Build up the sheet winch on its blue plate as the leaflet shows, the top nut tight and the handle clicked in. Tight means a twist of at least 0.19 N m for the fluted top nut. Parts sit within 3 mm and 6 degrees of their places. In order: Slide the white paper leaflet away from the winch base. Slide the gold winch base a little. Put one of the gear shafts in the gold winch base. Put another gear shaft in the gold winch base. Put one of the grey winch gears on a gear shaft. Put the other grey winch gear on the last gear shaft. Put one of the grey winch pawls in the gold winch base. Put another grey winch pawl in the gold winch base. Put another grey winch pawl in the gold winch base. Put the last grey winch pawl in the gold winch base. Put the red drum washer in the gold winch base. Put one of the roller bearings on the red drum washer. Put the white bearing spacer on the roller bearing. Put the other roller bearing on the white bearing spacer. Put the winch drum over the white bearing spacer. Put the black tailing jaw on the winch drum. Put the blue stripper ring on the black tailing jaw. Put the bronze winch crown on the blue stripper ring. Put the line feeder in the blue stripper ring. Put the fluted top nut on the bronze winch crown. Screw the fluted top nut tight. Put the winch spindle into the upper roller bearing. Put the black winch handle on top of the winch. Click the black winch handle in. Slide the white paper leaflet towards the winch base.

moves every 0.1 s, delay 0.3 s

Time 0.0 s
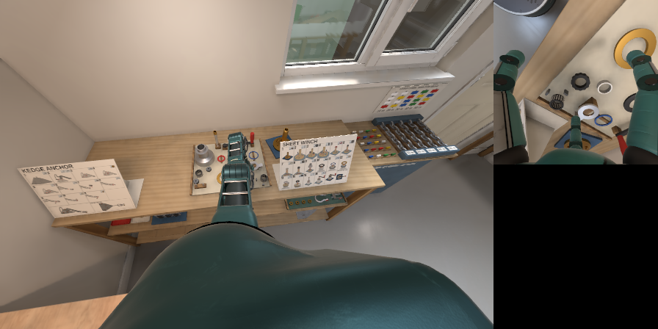C556 R492694359500600500467500594148t500416653i573542653m427542653e489612314

hold
R496501500501502501500t500506500i495497500m505497500
R491503501502505502500t500512500i490494500m510494500
R484504502503509503500t500511500i490494500m510494500
R478504504505512504500t500508500i491495500m509495500
R474503505505515505500t500506500i491495500m509495500
R472502505505516506500t500505500i491495500m509495500
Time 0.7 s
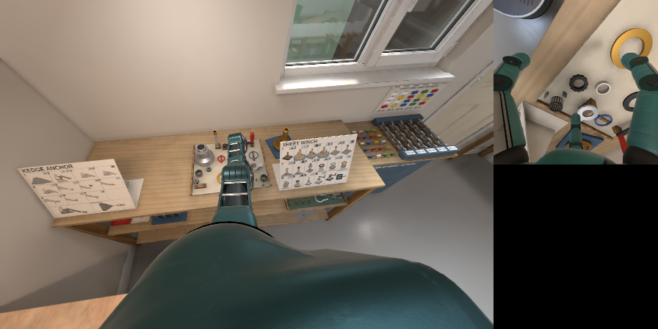C556 R489695360498600503474497596129t500427653i563536653m437537653e489613314

R471499507505517506500t500506500i491495500m509495500
R471498506505518506500t500507500i491495500m509495500
R472495506504518506500t500508500i490494500m510494500
R473492505503518505500t500508500i490494500m510494500
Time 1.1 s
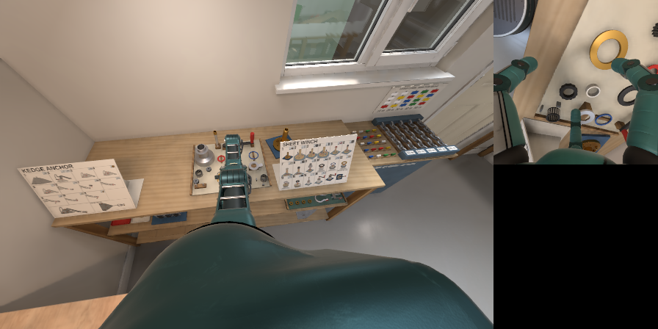C556 R477695362492599511496489599108t500434653i553530653m447530653e487617311

R472489505503518505500t500508500i490494500m510494500
R472487505502518505500t500508500i490494500m510494500
R472484504501518505500t500508500i495497500m505497500
R472480503501518505500t500510500i496498500m504498500
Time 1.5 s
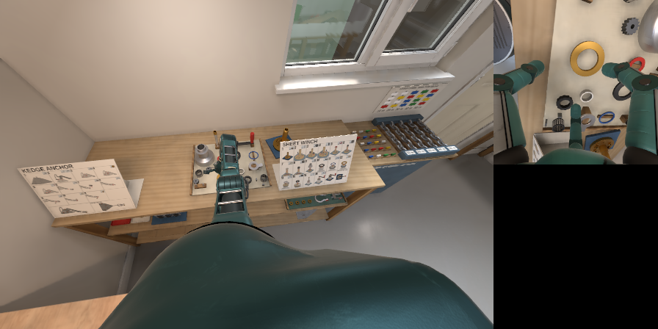C556 R465692365490598519523484596083t500445653i541523653m459524653e484621307

R472476501500518506500t500511500
R472474499499518506500t500510498i484491496m516491496
R471470497499518505500t500502500i499499500m501499500
R470466494498518505500t500501500
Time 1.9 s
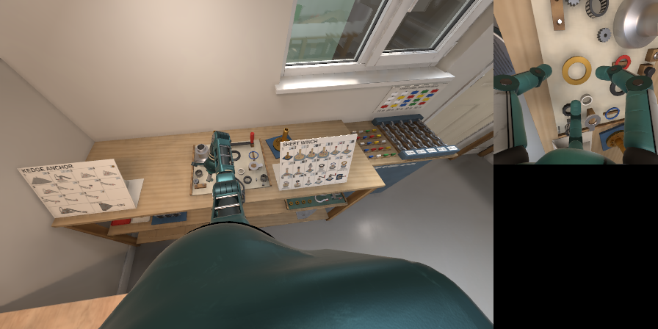C556 R454684366488597523548486586065t500457653i535520653m465520653e482623304

R471462491498518505500
R471459489497517505500i503502500m497502500
R473459487497516505500
R476461486497515505500
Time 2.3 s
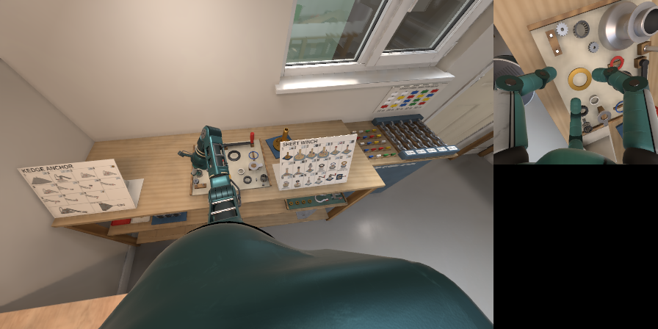C556 R442670364487596524570492571059t500461652i532519653m468519653e478626301

R482469486497512504500
R487476489498508503500
R492486493499505502500
hold
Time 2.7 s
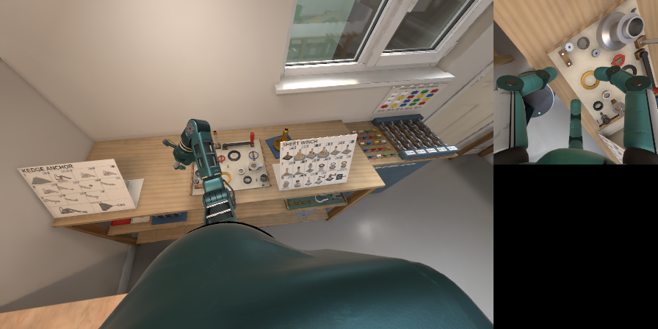C556 R432655359486596523583499555061t500461652i533519653m467519652e474626299

hold
R501500500
hold
B500500499
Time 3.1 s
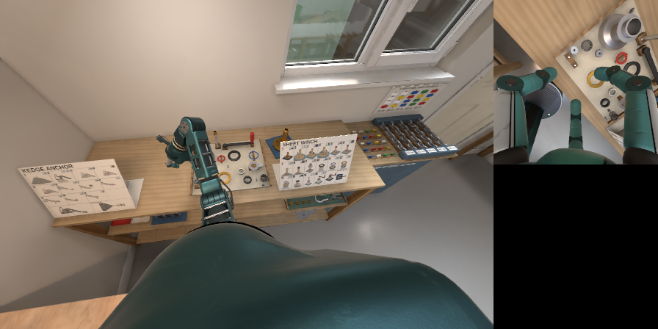C556 R430651357485596523586501552061t500461652i534519652m466519652e473626298

B500500493
B500500482
B500500469
R501500501 B500500456
R502500501 B500500446
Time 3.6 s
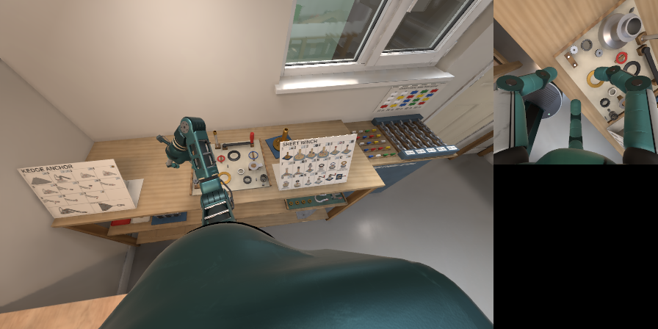C556 R430651357485596523586501552061t500461652i534519652m466519652e474626299

R502500501 B500500436
B500500429
R501500500 B500500424
B500500420
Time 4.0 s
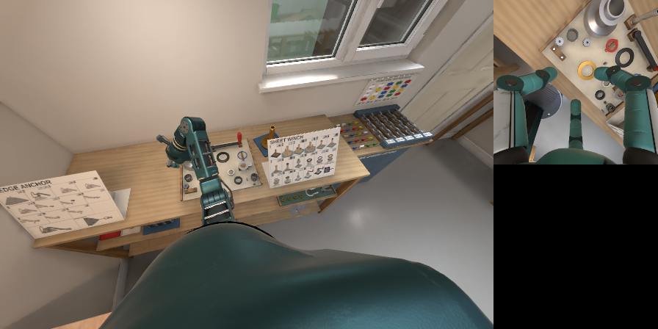C556 R430651357486596523586501552061t500461652i534519652m466519652e475626299

B500500418
B500500418
B500500421
B500500425
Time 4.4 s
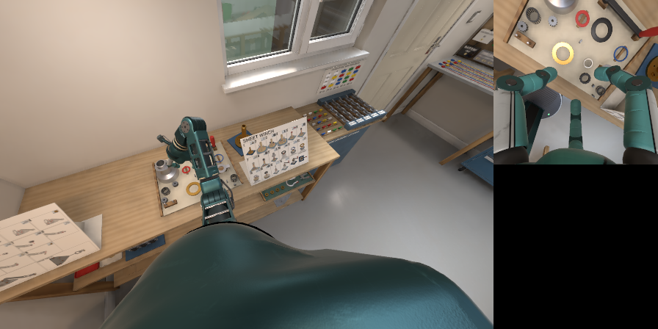C556 R430651357485596522586501552061t500461652i534519652m466519652e476626299

B500500431
B500500439
B500500449
B500500461
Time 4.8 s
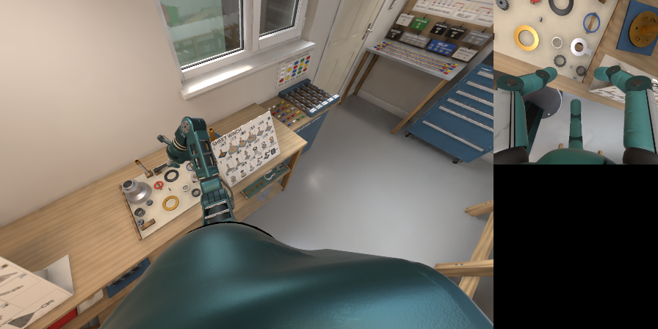C556 R430651357485596522586501552061t500461652i534519652m466519652e475626299

R499500499 B500500473
R498500499 B500500485
R497500499 B502500491
B509500486
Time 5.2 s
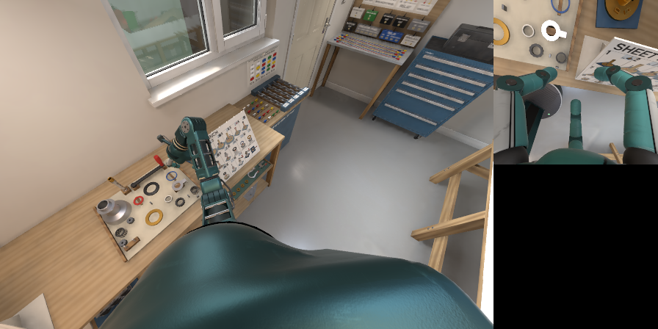C556 R430651357485596522586501552061t500461652i534519652m466519652e474626299

B519500473
R501501503 B530499457
B538498443
R502503506 B545497433
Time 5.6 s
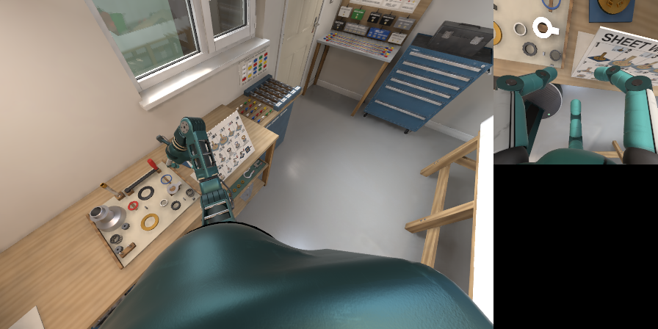C556 R429650358485596523586501552061t500461652i534519652m466519652e474626302

B549497427
B551497425
B550496425
B548497427
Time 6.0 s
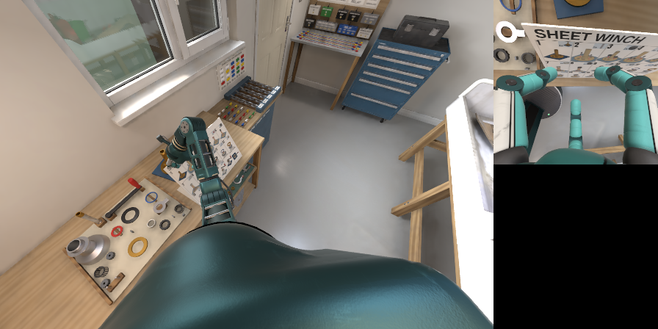C556 R430651357486596523586501552061t500461652i534519652m466519652e475626302

B544497436
B537498447
B528499458
R500498497 B518499474
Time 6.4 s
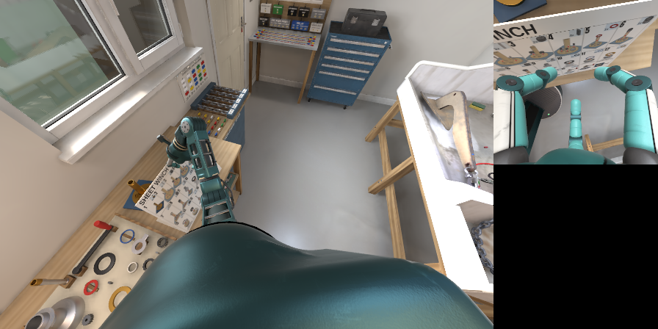C556 R430651357485596522586501552061t500461652i534519652m466519652e475626301

R500497495 B508499488
R499497495
hold
hold
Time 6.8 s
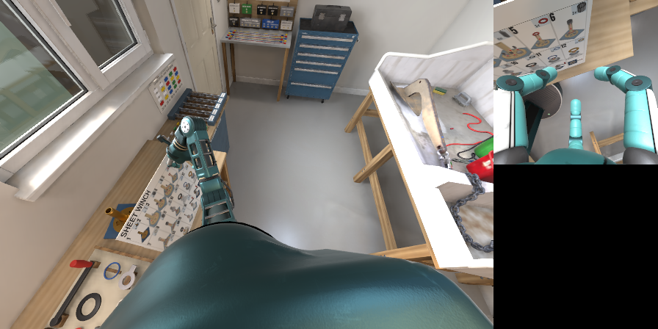C556 R430651357485596522586501552061t500461652i534519652m466519652e474626297

R500501501
hold
hold
hold
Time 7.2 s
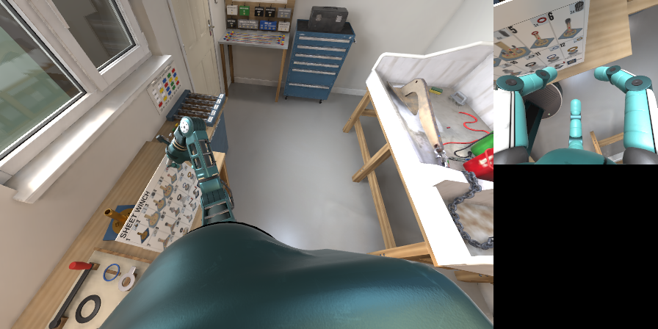C556 R430651357485596523586501552061t500461652i534519652m466519652e473626299

hold
R500500499 B500500500
R500505500e500505500
R500514501e500513500
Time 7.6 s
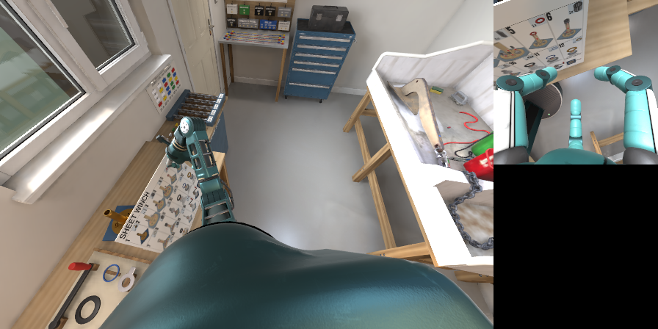C556 R430651357485596522586501552061t500461652i534519652m466519652e473626298

R500522501e500520500
R500526500e500523499
R500526499e501523498
R500522499e500522499
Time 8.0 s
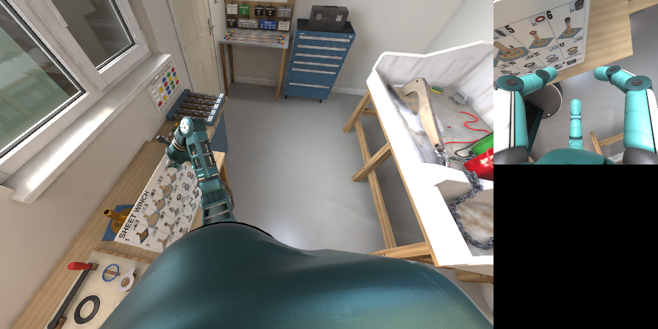C556 R430651357485596522586501552061t500461652i534519652m466519652e473628298

R500518500e500521501
R500512501e499517503
hold
hold
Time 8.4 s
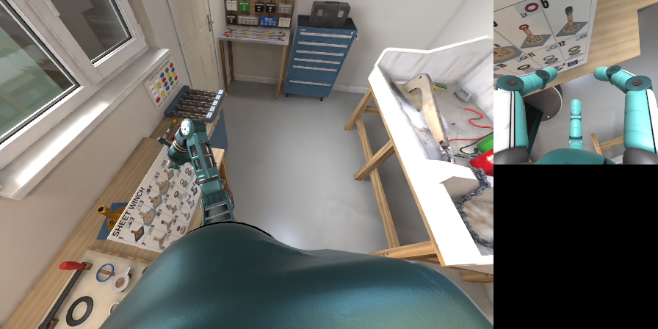C556 R430653357485596522586501552061t500461652i534519652m466519652e473628298

hold
hold
hold
R496495494499503500500
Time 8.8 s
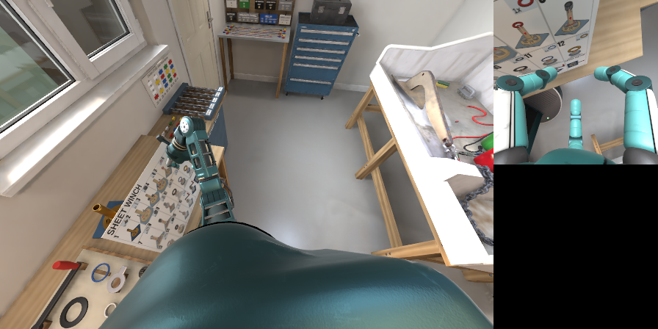C556 R430651357485596523586501552061t500461652i534519652m466519652e473626298

R491489486498507499500
R485483477496511499500
R480479471495514499500
R476476468495515499500
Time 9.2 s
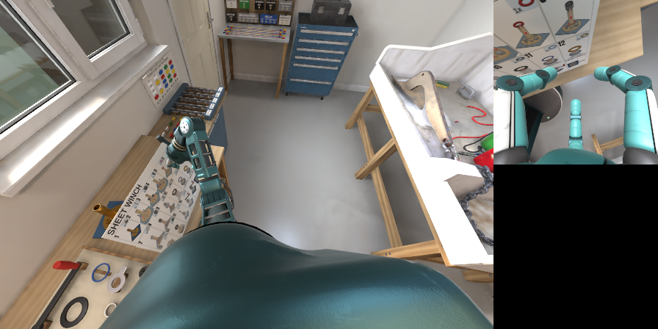C556 R429649355486597522587501549061t500461652i534519652m466519652e472627297

R473475466494516499500
R471476467494517500500
R470477468494518500500
R468479468494517500500
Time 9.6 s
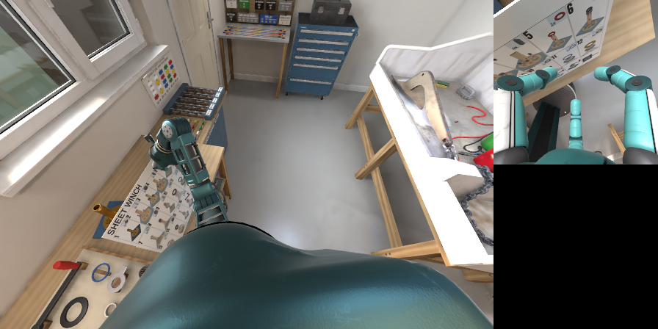C556 R420641344492598518595502531061t500461652i534519652m466519652e465627294

R466482469493517500500
R464487472493517500500
R464492475493516499500
R468499480494513498500
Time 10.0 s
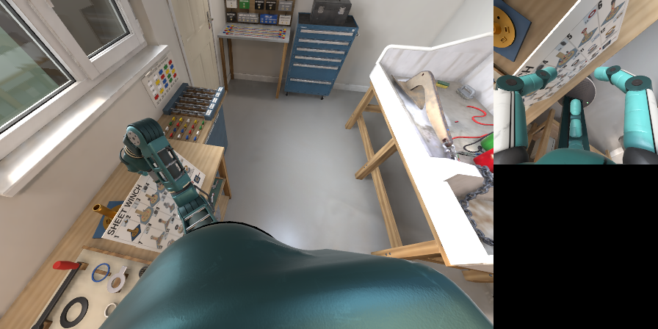C556 R408632330495599511600504507061t500461652i534519652m466519652e454624290

R474505485495510498500
R483510492497507499500
R491512496
R497509499500501500500
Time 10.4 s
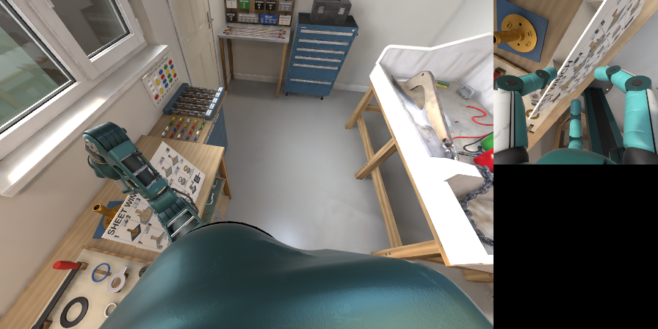C556 R394629321499600502599501485061t500461652i534519652m466519652e445620286

R500504500
hold
hold
R500505503
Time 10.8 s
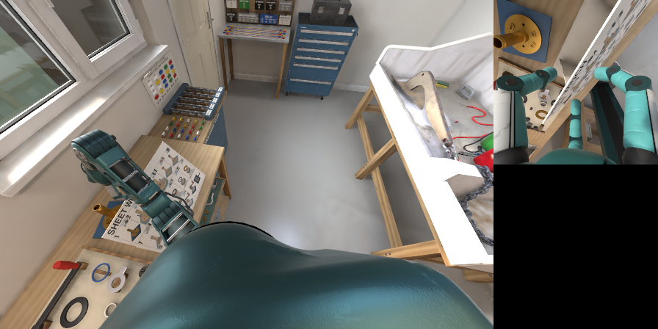C556 R390633319500600500598500480061t500461652i534519652m466519652e445621285

R499510505499499500500
R499514505
R499514504
R499514502
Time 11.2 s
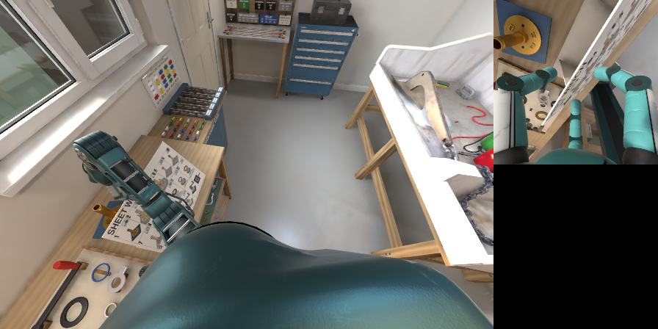C556 R390635320500600500598500481061t500461652i534519652m466519652e445621285

R500514500
R500514499
R500512500
R500507500
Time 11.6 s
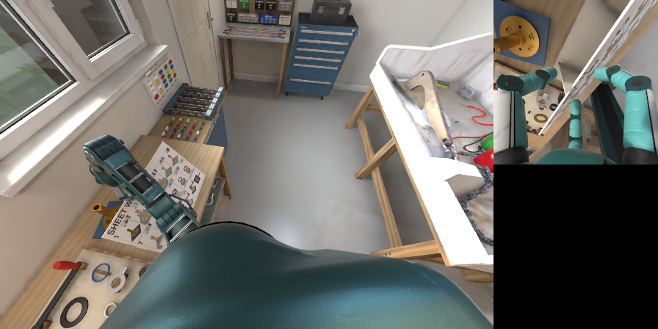C556 R390641321500600499598500481061t500461652i534519652m466519652e447624284

hold
hold
hold
Rt500505500i496497500m504497500
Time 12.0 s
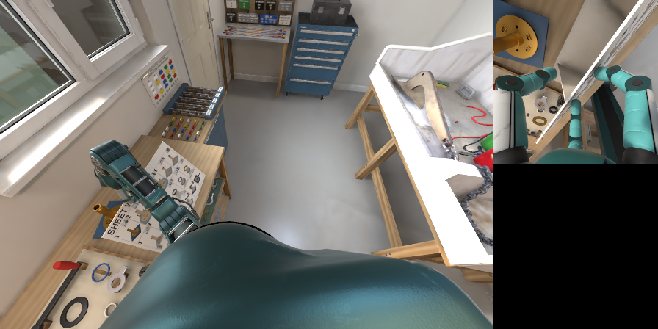C556 R390644321500600499598500481061t500461652i534519652m466519652e448625283

hold
Rt500505500i496497500m504497500
Rt500505500i495497500m504497500
Rt500505500i495497500m505497500
Rt500505500i495497500m505497500
Rt500505500i495497500m505497500
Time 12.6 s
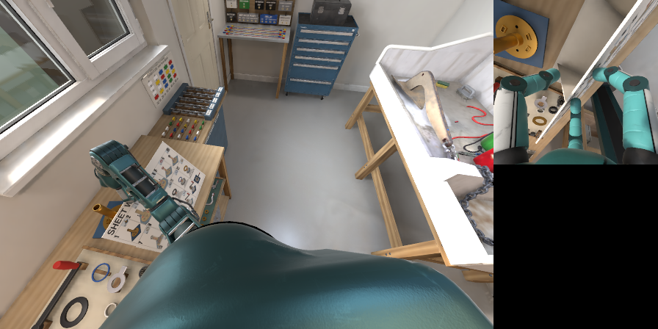C556 R390644321500600499598500481052t500467652i530518653m470517653e448625283

Rt500505500i495497500m505497500
Rt500505500i494497499m505497499
Rt500505500i494497499m505497499
Rt500505500i494497499m505497499
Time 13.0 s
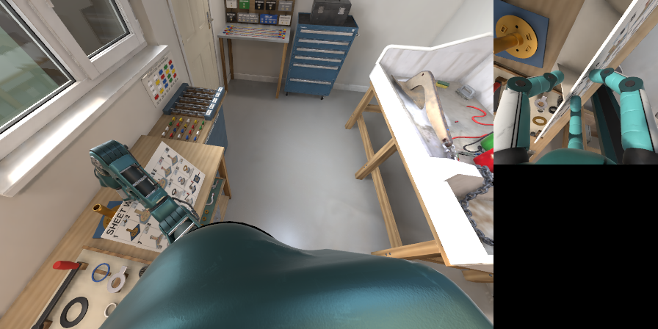C556 R390644321500600499598500481040t500473652i526515653m475514653e448625283

Rt500505500i495497500m504498500
Rt500505500i495497500m504498500
Rt500505500i495497500m504498500
Rt500505500i494497499m504498500
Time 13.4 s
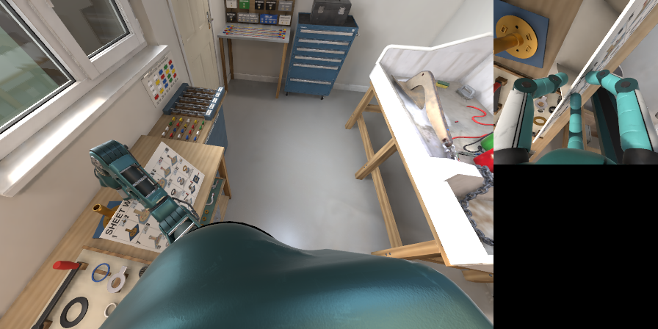C556 R390644321500600499598500481028t500480652i521512653m480511652e448625283

Rt500505500i494496499m504498500
Rt500505500i494497499m504498500
Rt500500499i494497499m505497500
Ri493496499
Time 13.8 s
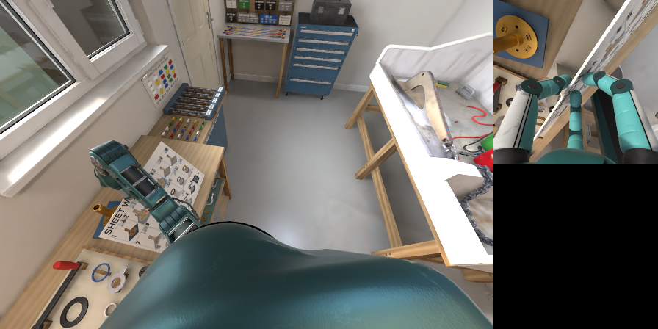C556 R390644321500600499598500481017t500486653i517510653m484509652e448625283

Rt500500499i493496499m506496499
Ri493496499m506497499
Ri493496499m505497500
Ri492496498m506497499
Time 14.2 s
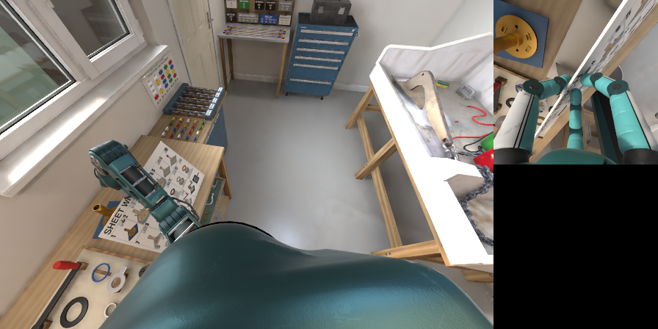C556 R390644321500600499598500481012t500485653i513507654m488507653e448625283

Ri495497497m503498498
Rt500507497i491495495m507496496
Rt500511495i488493492m510494493
Rt500513494i486492491m512493492
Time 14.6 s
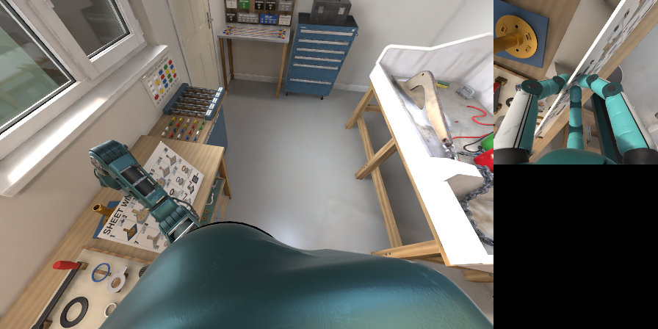C556 R390644321500600499598500481008t500483654i510505654m492505654e448625283

hold
hold
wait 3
R501501508
R502500517
